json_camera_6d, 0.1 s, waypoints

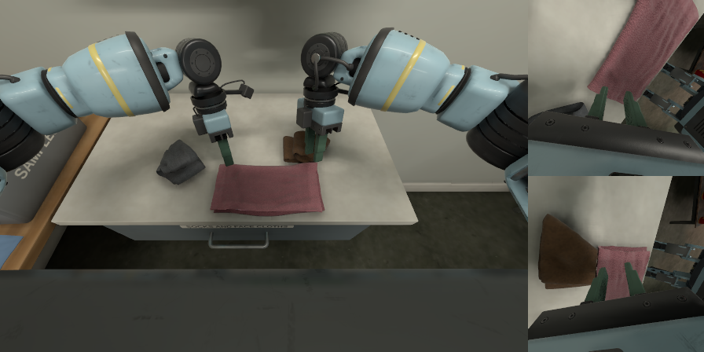R 123 -58 494, 5 80 59, 34 55 -77, 31. L -91 -48 490, 14 76 63, 32 57 -75, 29. Base. Head 0 58. Camera 1251, 0 -53 -85
{"right": {"position": [0.123, -0.058, 0.494], "rotation": [0.940, -0.240, 0.243, 0.337, 0.547, -0.767], "gripper": 0.031}, "left": {"position": [-0.091, -0.048, 0.490], "rotation": [0.936, -0.308, 0.169, 0.324, 0.570, -0.755], "gripper": 0.029}, "base": [0.000, 0.000, 0.000], "head": [-0.002, 1.013]}

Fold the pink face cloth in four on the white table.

{"right": {"position": [0.119, -0.059, 0.489], "rotation": [0.883, -0.330, 0.333, 0.467, 0.548, -0.694], "gripper": 0.033}, "left": {"position": [-0.076, -0.035, 0.485], "rotation": [0.878, -0.427, 0.214, 0.447, 0.576, -0.684], "gripper": 0.029}, "base": [0.000, 0.000, 0.000], "head": [-0.002, 1.005]}
